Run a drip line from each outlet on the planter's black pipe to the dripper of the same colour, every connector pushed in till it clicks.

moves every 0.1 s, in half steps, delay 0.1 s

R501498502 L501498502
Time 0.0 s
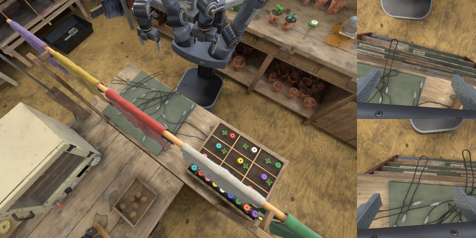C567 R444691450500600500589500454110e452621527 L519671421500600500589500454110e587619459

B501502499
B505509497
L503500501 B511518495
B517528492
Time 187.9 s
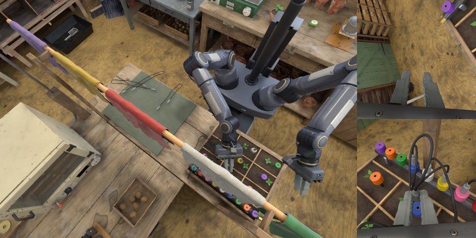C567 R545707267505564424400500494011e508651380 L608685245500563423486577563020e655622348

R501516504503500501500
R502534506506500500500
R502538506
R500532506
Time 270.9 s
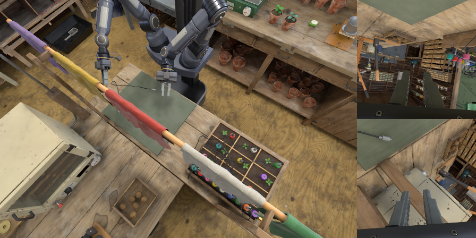C567 R379699385499557418577448463020e395628499 L467699368498544410598519507020e525622430

R506568470514438557500 L503532550527424539500
R507584472515438554500 L505530549527422533500
R507598472517440549500 L503530552525418529500
R506600475516452534500 L503530556526418520500
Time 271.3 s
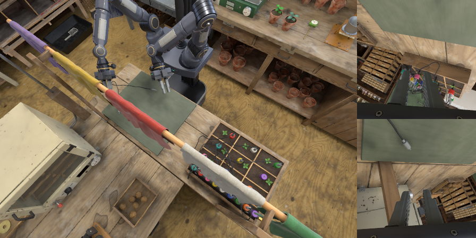C567 R380716378510568428599487501020e388637485 L468706378530564429570536562020e513624424

R506592481514468523500 L500532559526420514500
R505566490508482512500 L498534566525426506500
R503534497506494504500 L496532567523442498500
R501512502 L496524554518468496500
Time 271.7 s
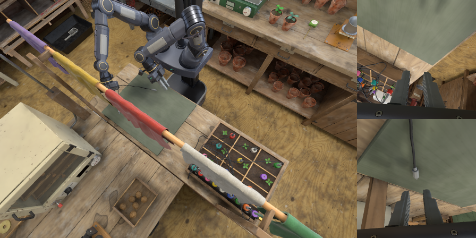C567 R381732374514576436598500521020e385644476 L468712389553576462527528592020e504627419

L497514535511488496500
R503498501 L502506516
hold
hold
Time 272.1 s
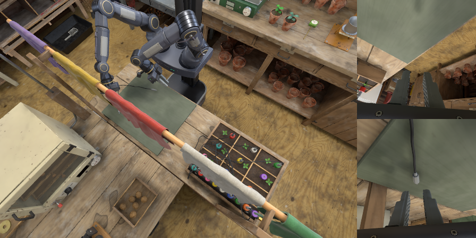C567 R381734375514577437598500521020e385645475 L467716397559577477514519597020e499629417

hold
hold
hold
L500500500
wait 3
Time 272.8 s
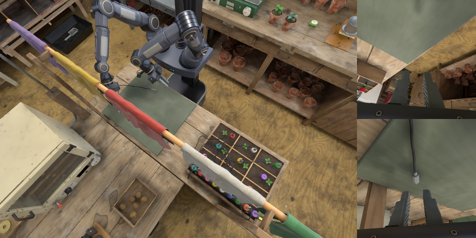C567 R381734374514577437598500521020e385645475 L467716397559577477514519597020e499629417

R504518488
R508536474
R509546471
R507540476498500501500
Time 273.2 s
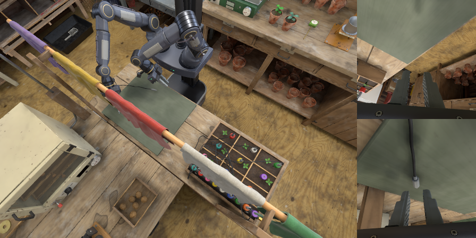C567 R382740370514577438598500521020e385649470 L467716396559577477514519597020e499629417

R505532485
R504524492
R502514499
hold
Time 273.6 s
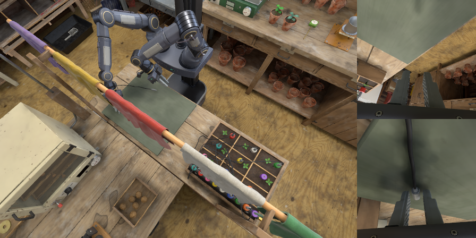C567 R383746368514576437598500521020e383654467 L467716397559577477514519597020e499629417

R501498502
R501498502500500500480
hold
hold
hold
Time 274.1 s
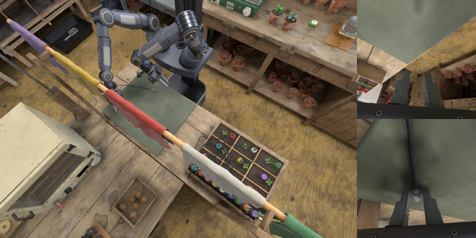C567 R382746368514576437598500521011e383654467 L467716397559577477514519597020e499629417

hold
hold
R503490508 L495504504
R503480516 L484506508
R493460534499502503500 L461512516502502499500
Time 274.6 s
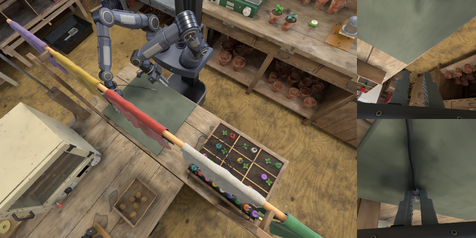C567 R383745369514576437598500521011e383653468 L466717397559577477514519597020e498630417

R476446553499504504500 L438516524506504498500
R445440566500510506500 L416518534511508494500
R418446574500516506500 L403520537513510495500
R403456573498520507500 L403526537515512495500
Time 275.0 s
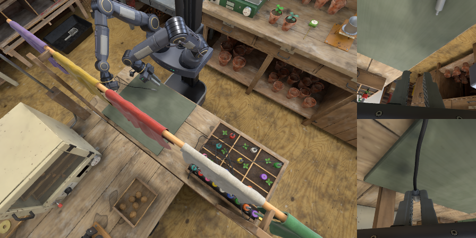C567 R372733382506576436599504514011e384642481 L449720403561577479519512597020e482637415

R398460570499522509500 L409536536517512494500
R405466561499520509500 L432548528515510495500
R419470554499518509500 L457558517509508497500
R449476537500512506500 L482548509504504501500
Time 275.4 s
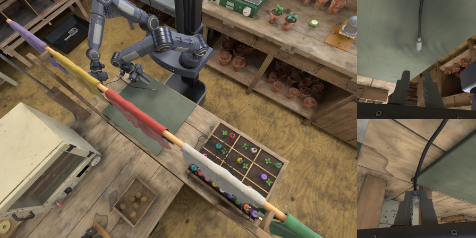C567 R352726395492576435600510500011e383637493 L434730409563576482526501597020e466649415

R476484521499506503500 L497528503
R493492509 L504512499501500502500
R499498503500502500500
R502498499
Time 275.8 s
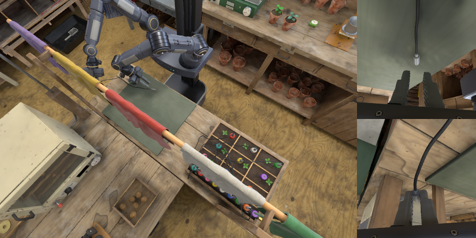C567 R349724398490575435599511497011e384636495 L433734409562576483527500596020e465651415

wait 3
L503498501
hold
hold
L516518498500496500500
L530536494500490500500
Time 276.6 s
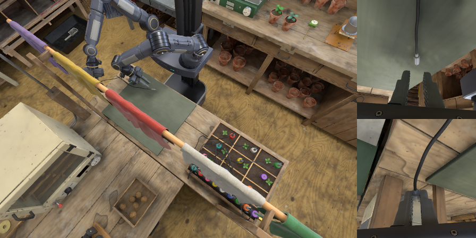C567 R349724398489575435599511496011e384636495 L433734409562576483527500596020e465650415

R504498499 L535544490500488500500
L529540492501492502500
L518534498501496502500
L511526500
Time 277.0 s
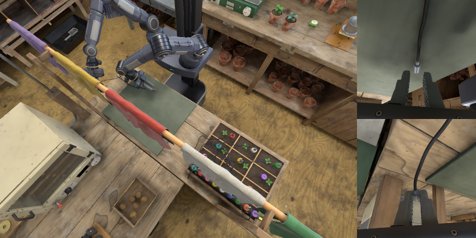C567 R349724398489575435599511496011e384636494 L439742408563576487520500598020e466652411

L504512501
L504504501
hold
L503498501500500500480
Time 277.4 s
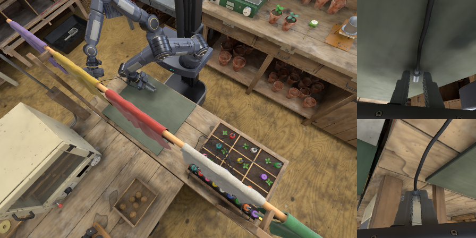C567 R349724398489575435599511496011e384636494 L440746408563577487520500598020e466654410

hold
hold
hold
L502500499
hold
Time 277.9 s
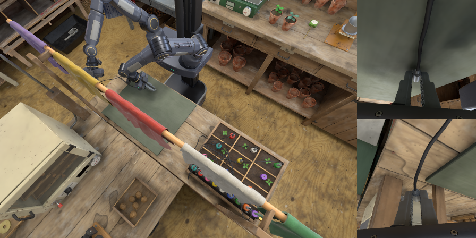C567 R349724398489575435599511496011e384636494 L440746408563577487520500598011e466654410

hold
R503498501
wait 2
R506488504499500503500 L502490499499500503500
R508474510 L503476497496500506500
R516444520495498504500 L504444492491500512500
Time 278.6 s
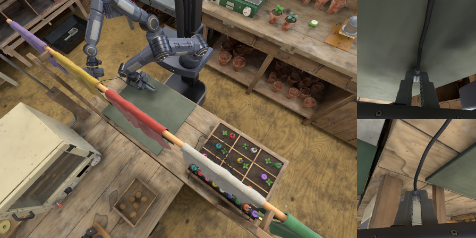C567 R349724398489575435599511496011e384636495 L440745407563577487520500598011e466653410

R526418531490502501500 L504414486490500519500
R532398544485516486500 L507392476489494534500
R536394547482532468500 L507384466490488550500
R534406543483546451500 L507384455494480566500
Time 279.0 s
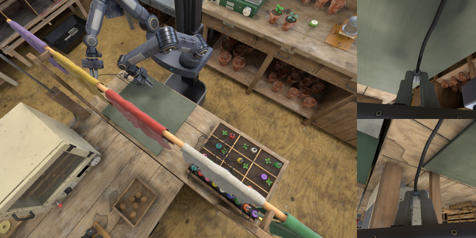C567 R353708404488571431599509491011e392628506 L440730404551584483518509598011e478641413

R532430535485552440500 L508398451495474576500
R525446529489554432500 L507406442493468581500
R523456528490552429500 L508412438490464580500
R519464525492552431500 L510416433487462577500
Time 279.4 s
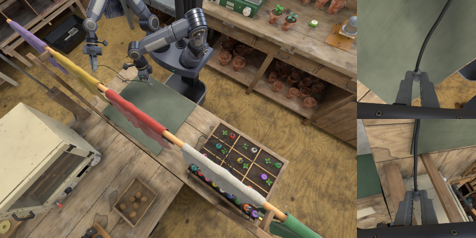C567 R360692412490567427585467458011e401623518 L441707394504599483492517598011e512627419

R518468526494552430500 L515418423482460574500
R519470523494552430500 L523420409479456571500
R519474523496552429500 L530422400477454567500
R519480523498550429500 L533436401481458555500
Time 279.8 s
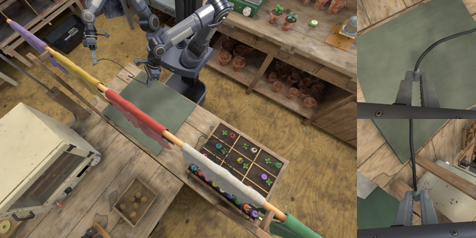C567 R364685417497566425530429436011e406622525 L445688375456582464451512586011e537622437

R517480524499552426500 L533450408486466545500
R517482524502550427500 L522472437493480528500
R519482523504550427500 L515484465497488516500
R519484525506550428500 L508492487
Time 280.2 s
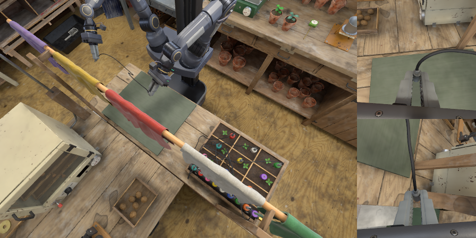C567 R368681422505566425466430437011e408621529 L450680358445565447432501573011e539622439

R520488527506548428500
R521490529508550427500
R523492530511548428500
R525496534511544435500
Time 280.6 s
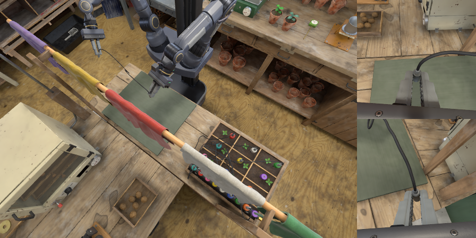C567 R371679427511565425422459452011e410622532 L451679357445564447430500572011e539622439

R525498534510536445500
R521502531508524463500
R516504522504512482500
hold
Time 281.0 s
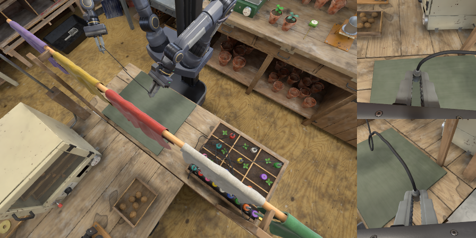C567 R376679433518565426403498475010e413622537 L451679357445564447431500572011e539622439

hold
hold
R501498502500500500500
R501498504
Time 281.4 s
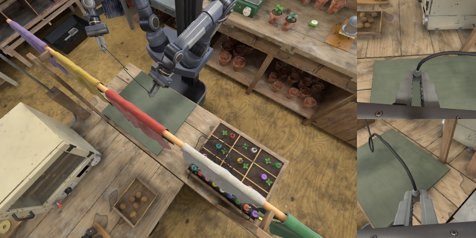C567 R377679434518564426403500476010e413622538 L451679357445564447431500572011e539622439

hold
hold
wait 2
B500503500
B500508500
